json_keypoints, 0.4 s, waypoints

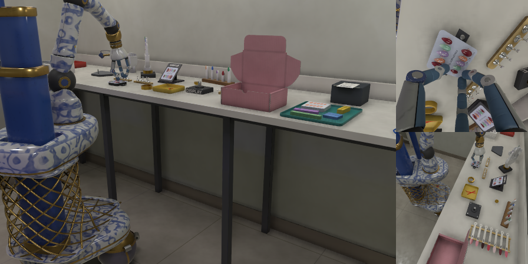R 493 -70 847, 19 -8 -98, 90 -39 20, 19, tips 0 -35 147, 7 4 147, -7 4 147. Base. Camera -1297 -922 1153, 92 24 -30, 24 -97 -1
{"arm": {"points": [471.0, -60.2, 964.3, 475.8, -62.5, 842.8, 510.7, -77.7, 850.7], "thumb": [0.0, -35.4, 147.2], "index": [7.1, 4.1, 146.8], "middle": [-7.5, 4.5, 146.6]}, "base": [0.0, 0.0, 0.000]}

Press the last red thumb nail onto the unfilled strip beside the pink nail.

{"arm": {"points": [469.2, -63.6, 965.5, 474.5, -66.1, 844.2, 508.3, -81.0, 851.8], "thumb": [0.0, -35.5, 146.2], "index": [6.6, 4.1, 146.6], "middle": [-7.3, 4.2, 146.5]}}
